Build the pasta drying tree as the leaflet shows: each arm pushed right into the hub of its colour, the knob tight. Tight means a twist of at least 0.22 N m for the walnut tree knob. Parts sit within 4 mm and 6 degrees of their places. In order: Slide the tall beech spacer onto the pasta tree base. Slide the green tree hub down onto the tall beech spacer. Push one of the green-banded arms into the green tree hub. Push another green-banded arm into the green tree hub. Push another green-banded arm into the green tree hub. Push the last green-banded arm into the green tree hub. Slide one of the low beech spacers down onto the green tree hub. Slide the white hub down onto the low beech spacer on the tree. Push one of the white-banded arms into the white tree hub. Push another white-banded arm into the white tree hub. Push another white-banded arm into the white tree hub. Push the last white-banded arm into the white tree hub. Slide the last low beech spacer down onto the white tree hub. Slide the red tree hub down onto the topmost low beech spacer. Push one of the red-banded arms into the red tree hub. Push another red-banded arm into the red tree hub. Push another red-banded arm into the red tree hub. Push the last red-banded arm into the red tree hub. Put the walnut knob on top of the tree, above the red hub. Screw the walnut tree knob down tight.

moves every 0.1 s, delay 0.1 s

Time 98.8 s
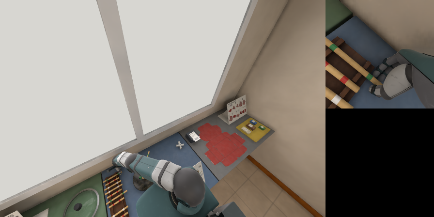C542 R396784341516588455453547575018t516530624i524564625m507563625e456660315

hold
Rt500505500i499494500m500495500
Rt499505500i499494500m500495500
Rt499500500i500499500m500495500
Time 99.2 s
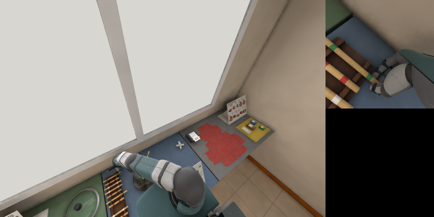C542 R396784342516588455453547575009t515534625i524558626m507558626e456660315

Rt500503499i500498499m500499499
R500499500t501508497i499496498m499498498
R500494500t501513496i499495498m499497498
R500488500i499495498
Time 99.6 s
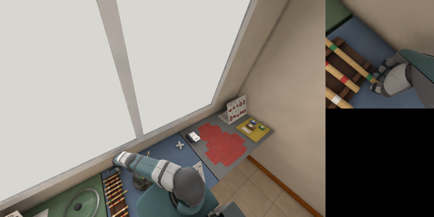C542 R396783342516588455453547575008t515535624i524558626m506557625e456658315

R500486500i499494498m500495498
R500488500
R500493500
hold
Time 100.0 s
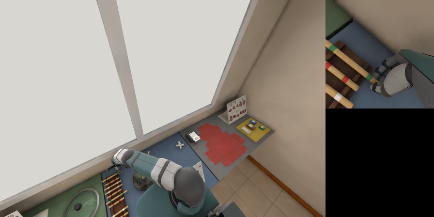C542 R396778342516588455453547575007t515535624i524558625m507557625e453651317

hold
hold
R500493500501488498500
R500486499503475497500
R499481499504467496500
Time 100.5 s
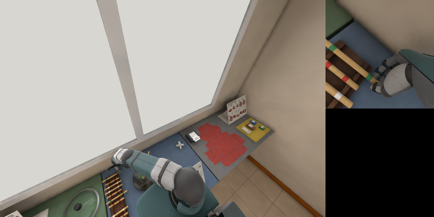C542 R396776342523588458446547570007t515535624i524558625m507557625e451648317

R500481498504464496500
R500480498504463496500
R501481498504462495500
R501482498503462495500
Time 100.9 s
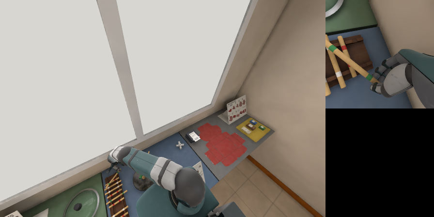C542 R397768342543588481420547537007t515535624i524558625m507557625e448640317

R502483497503462495500
R502482497503462496500
R503482497503462496500
R503482498503462496500
